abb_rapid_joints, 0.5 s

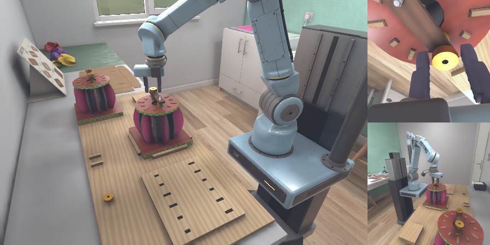R joints 16 17 -23 108 -10 66 -126, 421 -249 214, 0 0 -100, 91 -41 0, 35. Torso joints 446. Base. Camera 677 475 540, -38 -76 -53, -89 45 0
MoveAbsJ [16.0,17.3,-23.0,108.2,-10.1,66.0,-126.3], vmax, fine, tool0;
g_MoveTo 34.5;
Set_torso [446.5];
Set_base [0.0,0.0,0.0];

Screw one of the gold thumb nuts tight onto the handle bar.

MoveAbsJ [20.8,17.5,-17.8,107.2,-11.9,66.0,-149.2], vmax, fine, tool0;
g_MoveTo 31.5;
